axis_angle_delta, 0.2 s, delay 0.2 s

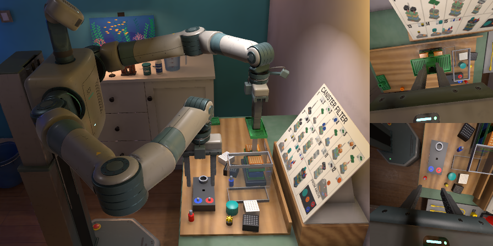R 505 -280 990, 0 0 -100, 100 1 0, 63. L 711 -38 1051, 0 0 -100, 2 -100 0, 27. Base. Camera 513 -1119 1720, -5 85 -52, 100 2 -5

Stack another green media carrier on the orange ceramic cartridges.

right position: 0.0 0.0 0.0
left position: 0.0 0.1 -4.3; rotation: -0.41 -0.88 0.22 0.2; gripper: 2.6
base: 0.0 0.0 0.0
